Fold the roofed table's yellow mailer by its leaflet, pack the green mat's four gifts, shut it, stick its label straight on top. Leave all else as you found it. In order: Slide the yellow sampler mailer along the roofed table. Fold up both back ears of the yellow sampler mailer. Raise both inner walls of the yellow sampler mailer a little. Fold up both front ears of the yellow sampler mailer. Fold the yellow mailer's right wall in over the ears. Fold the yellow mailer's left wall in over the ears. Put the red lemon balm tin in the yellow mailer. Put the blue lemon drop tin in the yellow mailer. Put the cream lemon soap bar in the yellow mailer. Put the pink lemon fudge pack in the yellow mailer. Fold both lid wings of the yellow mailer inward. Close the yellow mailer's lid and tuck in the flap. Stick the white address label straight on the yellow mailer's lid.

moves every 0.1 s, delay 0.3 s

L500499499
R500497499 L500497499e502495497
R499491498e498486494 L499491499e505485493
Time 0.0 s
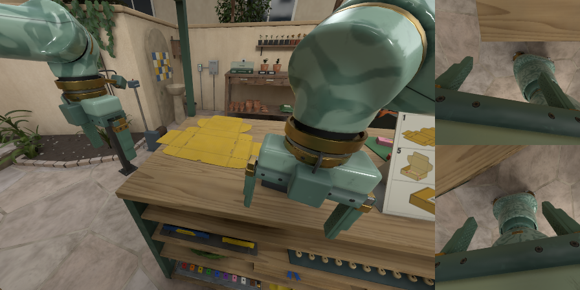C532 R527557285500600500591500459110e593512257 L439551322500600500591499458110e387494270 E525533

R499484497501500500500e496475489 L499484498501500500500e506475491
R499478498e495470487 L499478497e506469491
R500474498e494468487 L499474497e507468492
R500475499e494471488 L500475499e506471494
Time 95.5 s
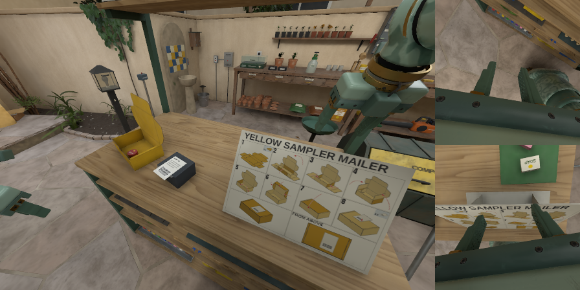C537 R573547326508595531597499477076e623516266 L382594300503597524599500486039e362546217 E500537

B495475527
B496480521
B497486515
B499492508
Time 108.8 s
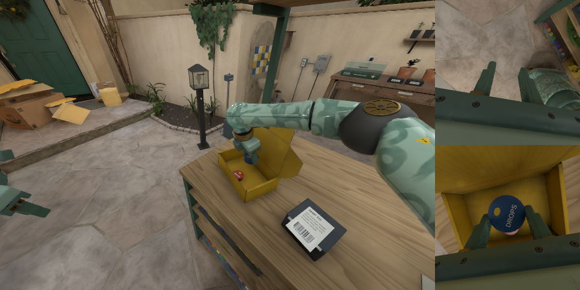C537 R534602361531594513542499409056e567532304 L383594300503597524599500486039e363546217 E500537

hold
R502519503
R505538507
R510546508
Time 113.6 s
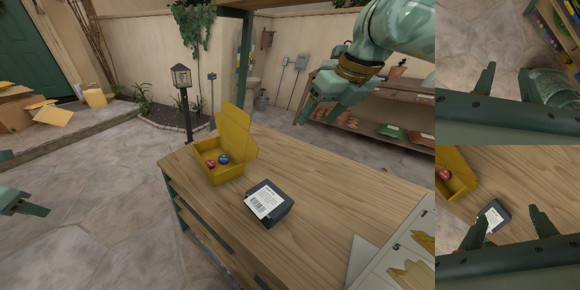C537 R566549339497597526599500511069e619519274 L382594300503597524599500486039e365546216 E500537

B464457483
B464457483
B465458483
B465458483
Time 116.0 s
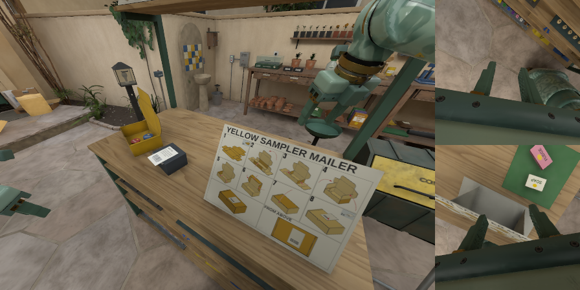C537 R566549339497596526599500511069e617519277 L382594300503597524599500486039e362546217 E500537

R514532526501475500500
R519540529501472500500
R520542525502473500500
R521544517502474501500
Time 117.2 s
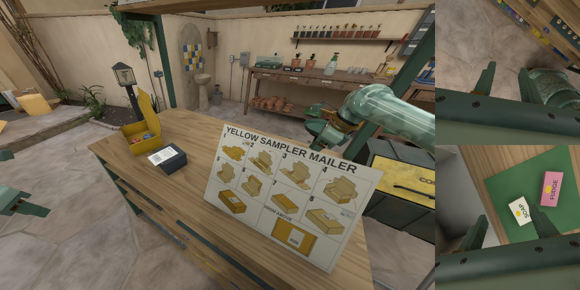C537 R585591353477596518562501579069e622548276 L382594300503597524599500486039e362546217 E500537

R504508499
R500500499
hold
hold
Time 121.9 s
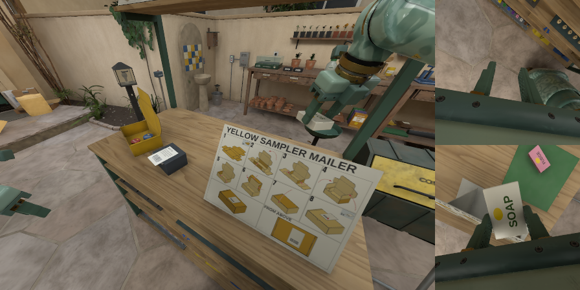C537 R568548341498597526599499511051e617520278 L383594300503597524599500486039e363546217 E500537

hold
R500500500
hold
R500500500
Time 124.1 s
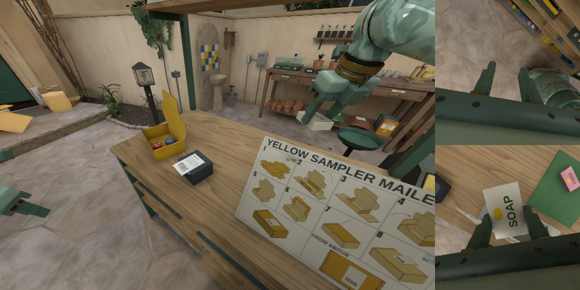C537 R568549341497596526599500510051e617520277 L382594300503597524599500486039e362546217 E500537

B529536518
B529536517
B529536517
B528535517
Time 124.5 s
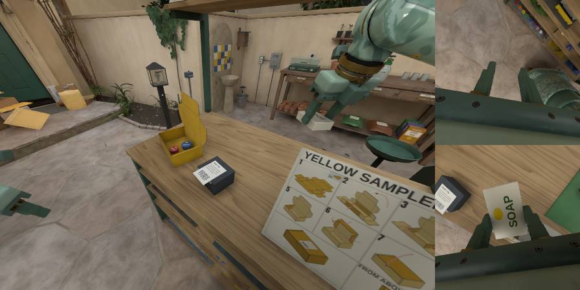C537 R568549341497596526599500510051e614520280 L382594300503597524599500486039e360546218 E500537

B527535517
B526533516
B526531515
B524530515
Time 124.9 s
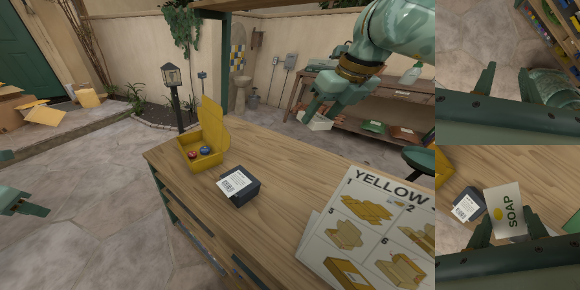C537 R568549341497596526599500510051e614520279 L382594300503597524599500486039e360546218 E500537

B522528513
B520525512
B518522511
B516519510
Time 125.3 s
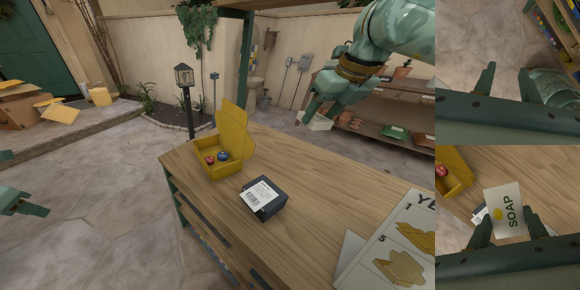C537 R568549341497596526599500510051e617520277 L382594300503597524599500486039e362546217 E500537

B513516508
B510513506
B508510505
B505506503
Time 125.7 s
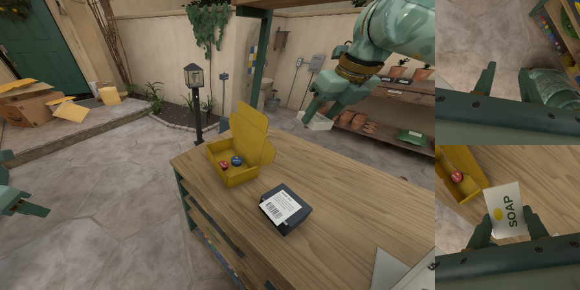C537 R568549341497596526599500510051e616520278 L382594300503597524599500486039e362546217 E500537

B502503501
hold
hold
hold
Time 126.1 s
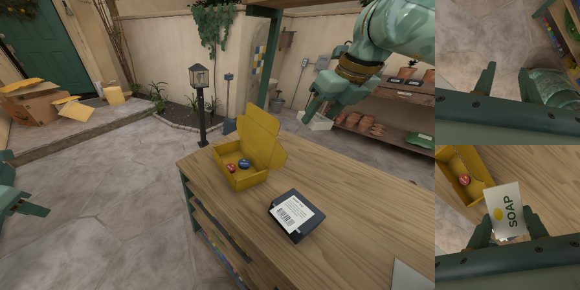C537 R568549341497596526599500510051e617520277 L383594300503597524599500486039e363546217 E500537

hold
R484512496500510500500
R468525492500519500500
R461530490500522500500
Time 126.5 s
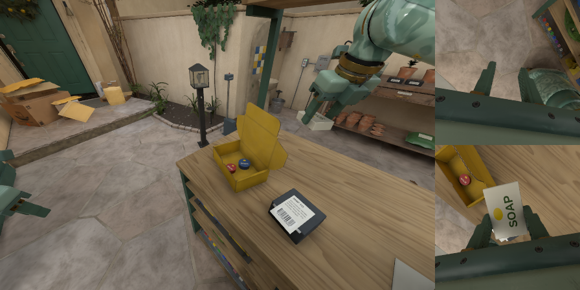C537 R568549341497596526599500510051e617520277 L382594300503597524599500486039e362546217 E500537

R461530490499522500500
R463531492499523500500
R464531494500524501500
R466533500501524501500
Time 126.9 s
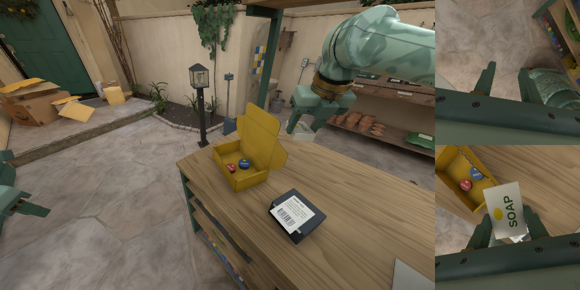C537 R555560338505596526599500483051e609518284 L383594300503597524599500486039e363546217 E500537

R470536507501525500500
R476538516501526500500
R482537523501525499500
R487536528501524499500
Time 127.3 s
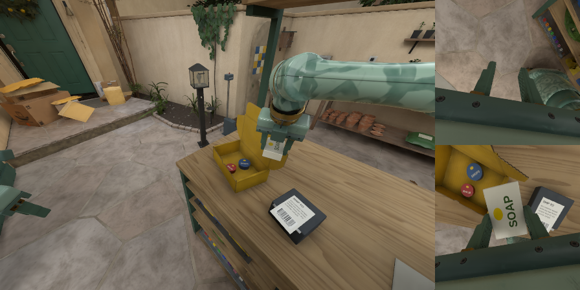C537 R539574337514596522586500449051e594517293 L382594300503597524599500486039e362546217 E500537

R491535532502523499500
R493535534503523499500
R494532531502521499500
R497519519502512500500
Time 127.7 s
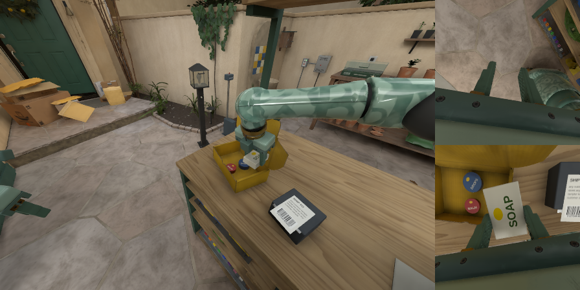C537 R532591347523596516561498421051e577525301 L382594300503597524599500486039e362546217 E500537

R499506506
R501499500
R501498500500500500500
R501499500
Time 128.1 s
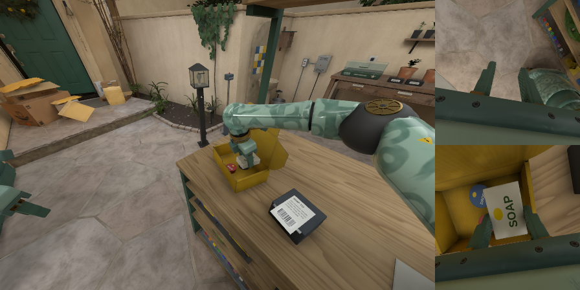C537 R529603357528595512540500408051e567532304 L383594300503597524599500486039e363546217 E500537

hold
hold
hold
R501498500
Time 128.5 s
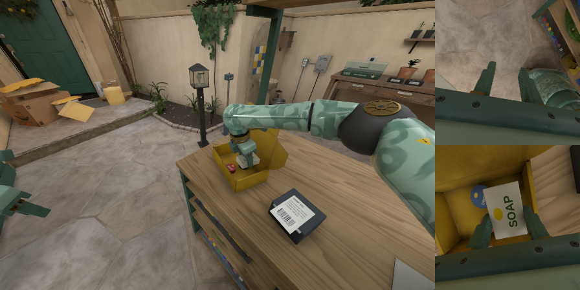C537 R529603357528595512540500408051e567532304 L382594300503597524599500486039e363546217 E500537

hold
hold
hold
R498519500
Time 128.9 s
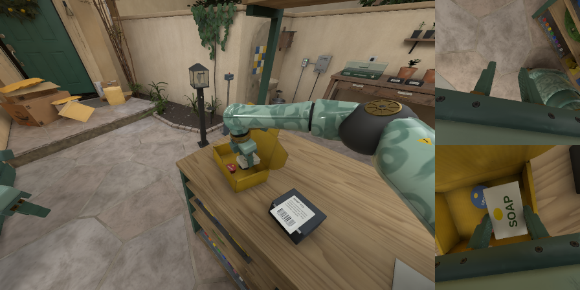C537 R530602358528595512540500408051e567532304 L382594300503597524599500486039e362546217 E500537

R497538500
R498546500
R499544500
R500534500500500500500
R500521500500500500510
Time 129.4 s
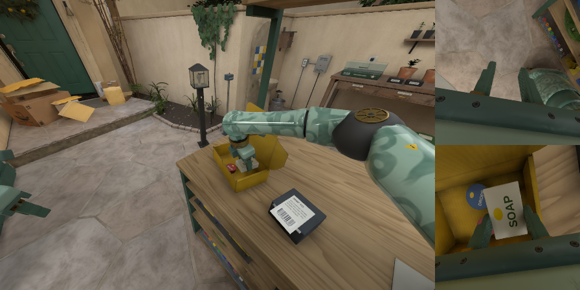C537 R529613358528595512540500408051e565540305 L382594300503597524599500486039e362546217 E500537

R500510499501500500509
hold
hold
R500495500
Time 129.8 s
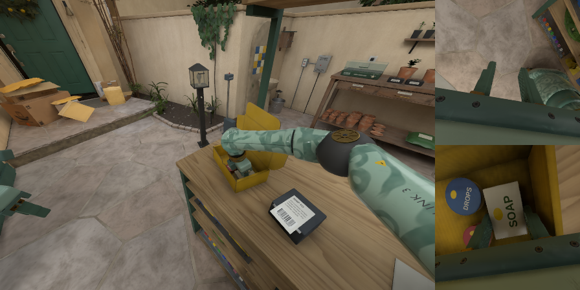C537 R529626358528595512540500408061e563547305 L382594300503597524599500486039e362546217 E500537

R500475500
R501452499
R503442496499496500500
R506443492499491501505
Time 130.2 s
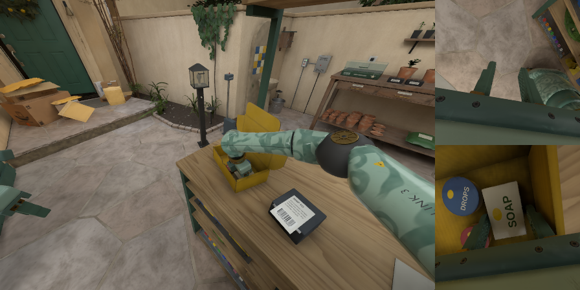C537 R529625358528595512540500408060e564544305 L382594300503597524599500486039e362546217 E500537

R511446487499485501500
R517448482498479501500
R520450479498474501500
R522452477498472501500
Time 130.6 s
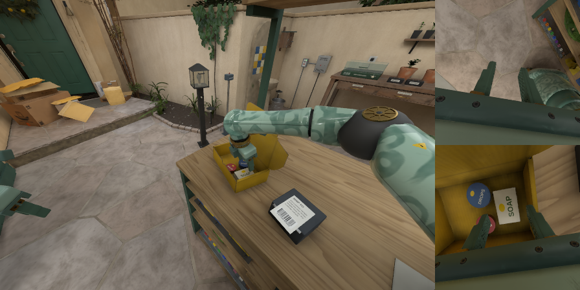C537 R531601356526595515548501412065e574529303 L382594300503597524599500486039e363546217 E500537

R524453478498472500500
R527454482499472500500
R534457490499472500500
R541462497500473500500
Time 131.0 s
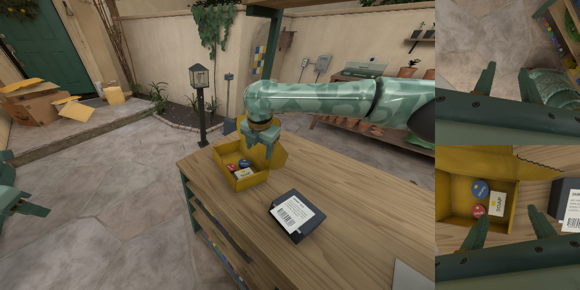C537 R539579347517596522578500437065e593519294 L382594300503597524599500486039e362546217 E500537

R545466503500476500500
R548469508501477499500
R548470510502478499500
R544473509502480499500
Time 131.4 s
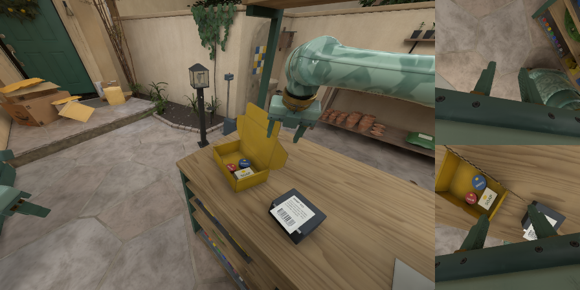C537 R555561344506596527596501474065e609519284 L382594300503597524599500486039e362546217 E500537

R527483505501488499500
R509495501
hold
R499500500500500500500
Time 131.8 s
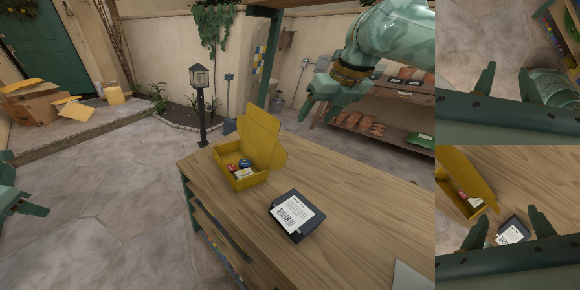C537 R574549348498595530600501504065e617521278 L382594300503597524599500486039e362546217 E500537

hold
hold
hold
hold
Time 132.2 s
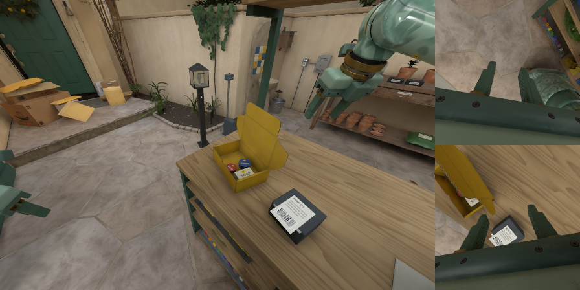C537 R575549348498596529600500506065e617521277 L382594300503597524599500486039e362546217 E500537

hold
R499500500
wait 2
R500499499
hold
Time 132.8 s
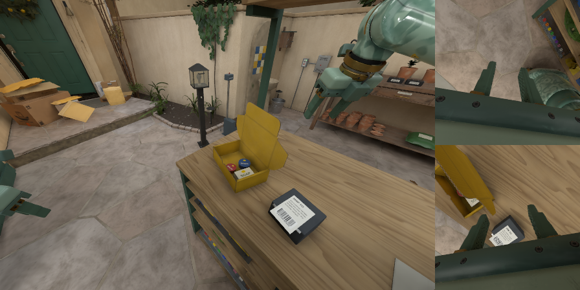C537 R574549348498596529600500506065e617521278 L382594300503597524599500486039e362546217 E500537

B499499500
B496497500
B492493500
B488489499
B484485499
B481482499
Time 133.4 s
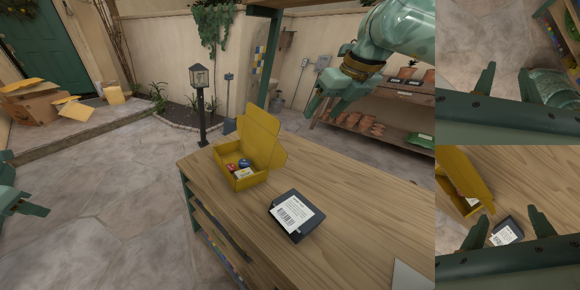C537 R574549348498596529600500506065e617521277 L383594300503597524599500486039e363546216 E500537

B477478499
B473475499
B470472499
B468470499
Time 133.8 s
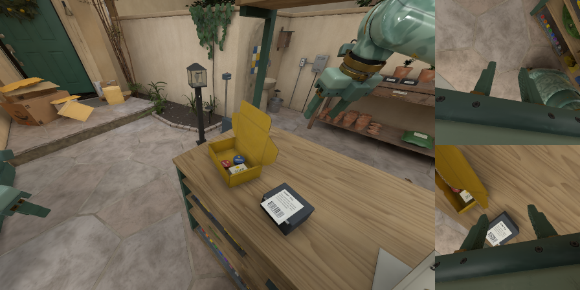C537 R574549348498596529600500506065e618521276 L383594300503597524599500486039e364546216 E500537

B465467498
B463466498
B460464498
B459462498
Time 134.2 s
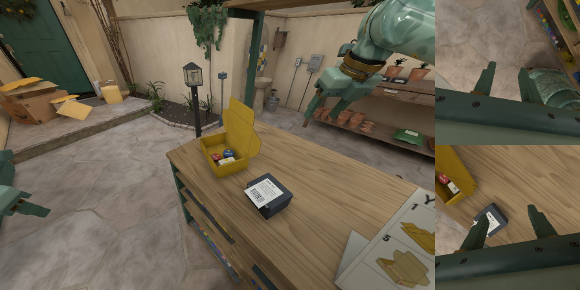C537 R574549348498596529600500506065e619521275 L382594300503597524599500486039e364546215 E500537

B458461498
B458461499
B458461498
B458460498
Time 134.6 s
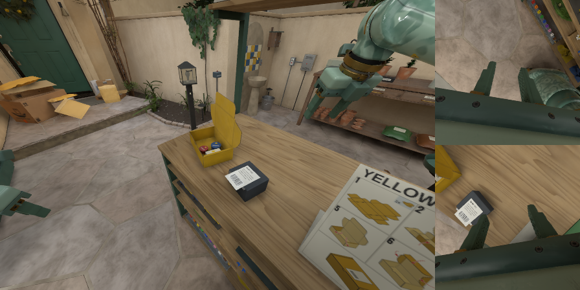C537 R574549348498596529600500506065e619521275 L383594300503597524599500486039e365546215 E500537

B458461498
B459462498
B460463498
B462465499
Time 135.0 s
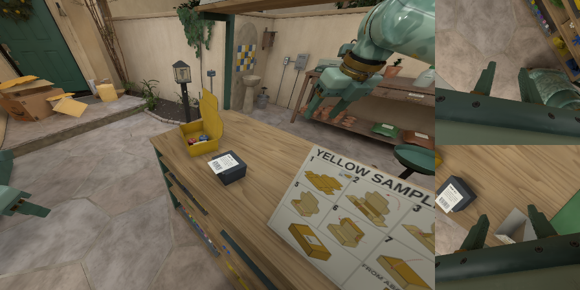C537 R574549348498596529600500506065e617521278 L383594300503597524599500486039e363546217 E500537

B464466499
B467469498
B469472498
B472474499
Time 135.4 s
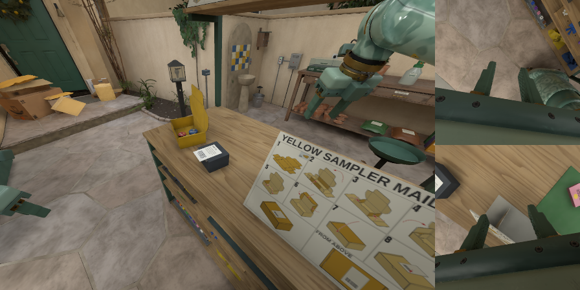C537 R574549348498596529600500506065e617521278 L382594300503597524599500486039e362546217 E500537

B476477499
B479480499
B482484499
B486488500
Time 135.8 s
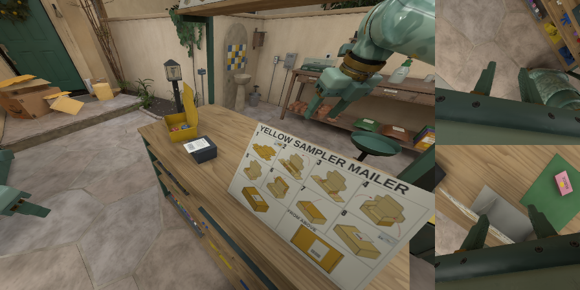C537 R574549348498596529600500506065e618521277 L382594300503597524599500486039e364546216 E500537

B491491500
B495495500
hold
hold
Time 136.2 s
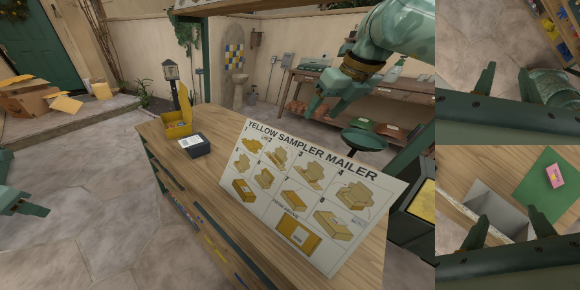C536 R574549348498596530600500506065e617521278 L382593300503597524599500486039e363546217 E500537

hold
hold
hold
R513514509503493500500
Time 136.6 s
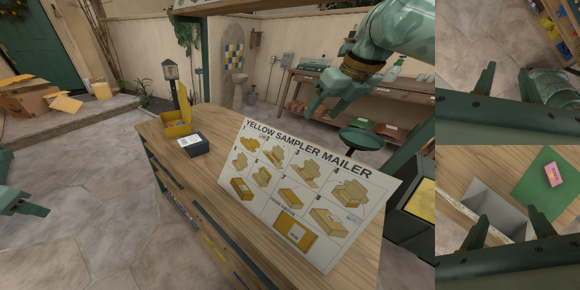C537 R574549348498596529600500506065e617521278 L383594300503597524599500486039e363546217 E500537

R526529519505486501500
R533537520505486501500
R534538517504489500500
R533537513503493500500
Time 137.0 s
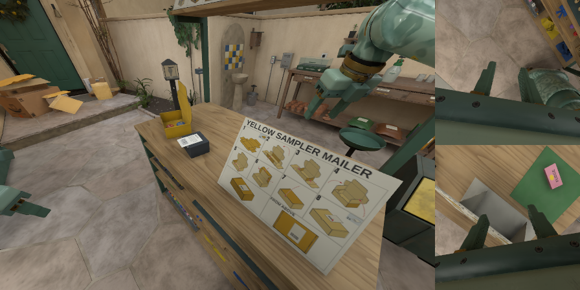C537 R577551350497595531599500510065e618524278 L383594300503597524599500486039e363546217 E500537

R533538510503496500500
R534539508502498500500
R535539507501499500500
R534539507501499500500
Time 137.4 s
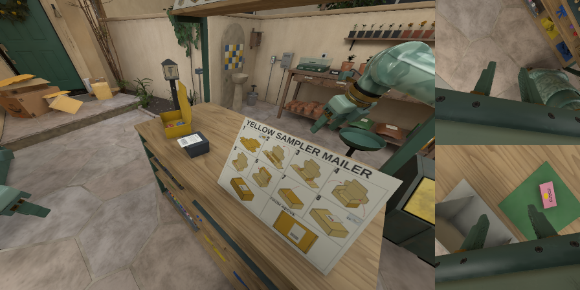C537 R590567358490593535596500527065e623536274 L382594300503597524599500486039e362546217 E500537

R533539507
R533538507501499500500
R534539507
R533538507
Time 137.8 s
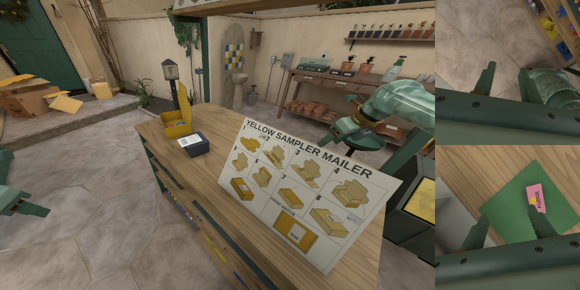C537 R607587362488593536595500530065e626546271 L382594300503597524599500486039e362546217 E500537

R530536506501499500500
R519522504
hold
R500499500
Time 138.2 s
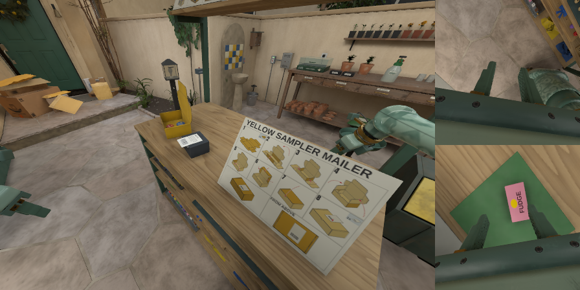C537 R620602364488593536595501531065e624551272 L382594300503597524599500486039e362546217 E500537

hold
R499501500500501499496
R497510502
R496520504
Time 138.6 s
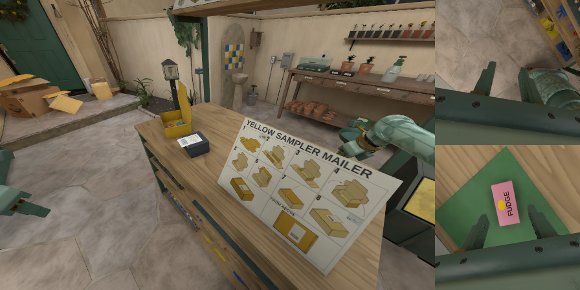C537 R625608365487592537595500532065e623553273 L382594300503597524599500486039e362546217 E500537

R496525504e494506507
R496526504e493507507
R497525504
R498523504
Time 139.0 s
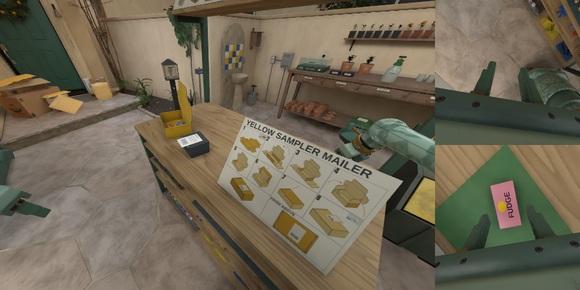C537 R624614366488592536595500531061e621556275 L382594300503597524599500486039e362546217 E500537

R499514503
hold
hold
R501499499500500500496
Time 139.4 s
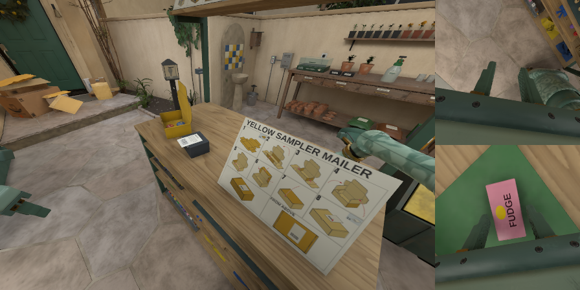C537 R623625368488592536595500531061e618560278 L382594300503597524599500486039e362546217 E500537

hold
R500500500500500500496
hold
R500499499500500500496
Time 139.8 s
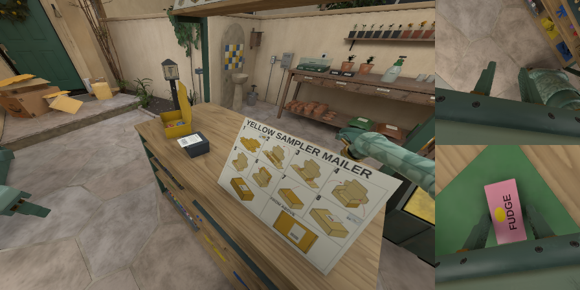C537 R623625368488592536595500531057e618560278 L382594300503597524599500486039e362546217 E500537

hold
R500499499500500500496
hold
R500500500500500500496
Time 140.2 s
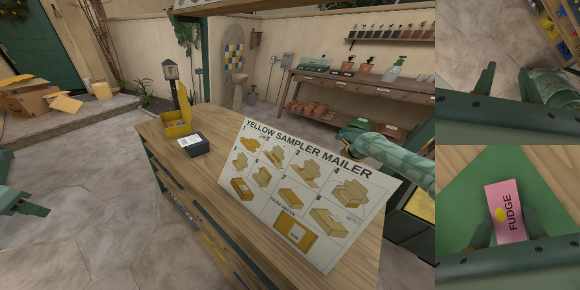C537 R623625368488592536595500531049e618560278 L382594300503597524599500486039e362546217 E500537

hold
R499496500
R497477499
R494457498
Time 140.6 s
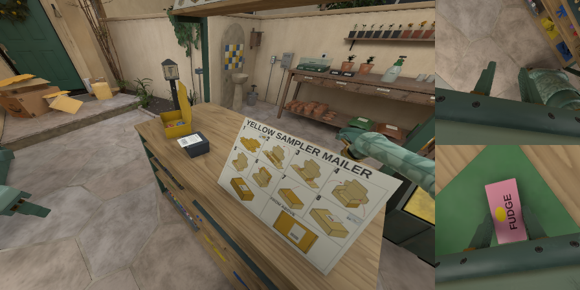C537 R623625368488592536595500531047e618560278 L382594300503597524599500486039e362546217 E500537

R487449495500500501506
R479451493
R474453492
R471456491499501500500
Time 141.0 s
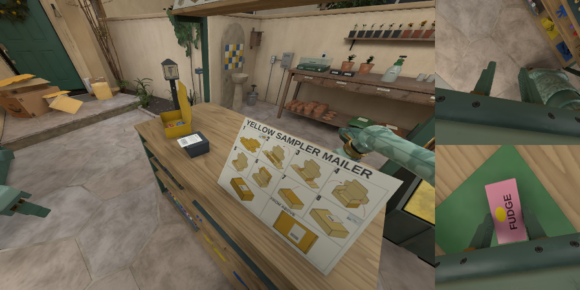C537 R621613368488592537595500531047e621554275 L382594300503597524599500486039e362546217 E500537

R469457491
R467457490499501500500e501480500
R467457490
R468457490
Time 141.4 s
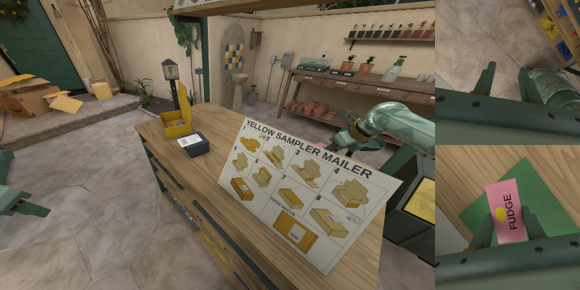C537 R609593364489592536595500530046e624547272 L382594300503597524599500486039e362546217 E500537

R467458490499501501500
R467457490499503500500
R467458490498505500500
R467458491496508500500
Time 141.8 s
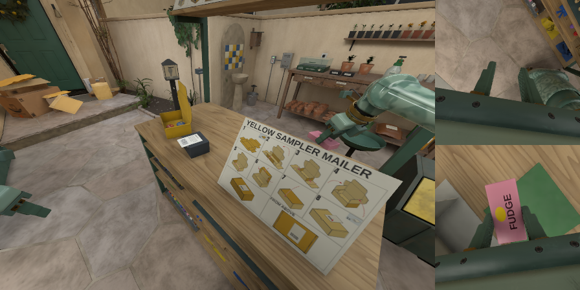C537 R596575360490593536596500529046e624539274 L382594300503597524599500486039e362546217 E500537

R467459491495512500500
R469462492494514499500
R481476495496510499500
R494491498
